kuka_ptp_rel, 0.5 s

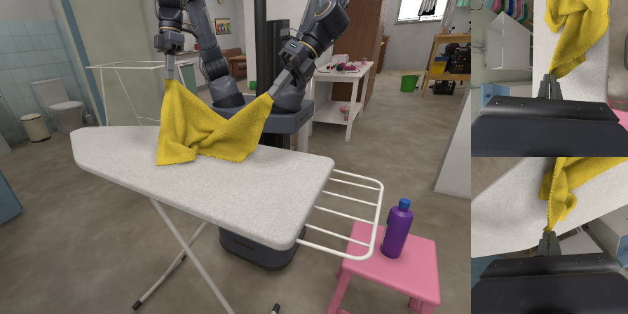R joints -46 24 -19 90 -20 62 57, 487 -63 1120, 30 0 -95, 37 92 12, 3. L joints -19 1 -43 113 35 43 26, 452 282 1079, 55 -45 -71, -77 6 -64, 3. Torso joints 528. Camera 1046 554 1228, -73 -51 -46, -54 84 -7

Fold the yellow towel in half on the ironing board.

R: PTP_REL {A1 -3.39, A2 -11.21, A3 -7.27, A4 -3.26, A5 1.12, A6 14.77, A7 30.75}
R: GRIP(0.2)
L: PTP_REL {A1 -5.11, A2 -3.47, A3 11.29, A4 -21.00, A5 -38.00, A6 24.99, A7 46.11}
L: GRIP(0.1)
